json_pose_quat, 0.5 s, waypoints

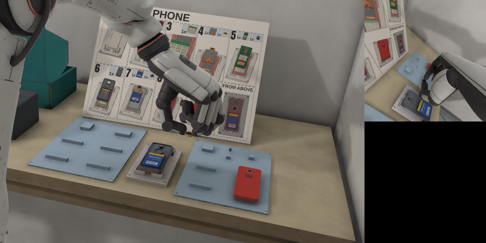R 622 -162 65, -2 -3 -100, 5 -100 3, 1, tips 25 50 154, 26 82 157, 9 62 96, -14 59 85, -31 58 77. Base. Camera -205 -249 486, 90 11 -42, 17 -98 10
{"arm": {"position": [0.622, -0.162, 0.065], "rotation": [0.013, 1.000, 0.026, -0.011], "gripper": 0.001, "thumb": [0.025, 0.050, 0.154], "index": [0.026, 0.082, 0.157], "middle": [0.009, 0.062, 0.096], "ring": [-0.014, 0.059, 0.085], "little": [-0.031, 0.058, 0.077]}, "base": [0.000, 0.000, 0.000]}

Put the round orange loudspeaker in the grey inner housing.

{"arm": {"position": [0.608, -0.105, 0.034], "rotation": [0.008, 0.999, -0.013, -0.029], "gripper": 0.000, "thumb": [0.024, 0.052, 0.153], "index": [0.027, 0.078, 0.155], "middle": [0.009, 0.062, 0.095], "ring": [-0.014, 0.060, 0.084], "little": [-0.030, 0.058, 0.076]}}
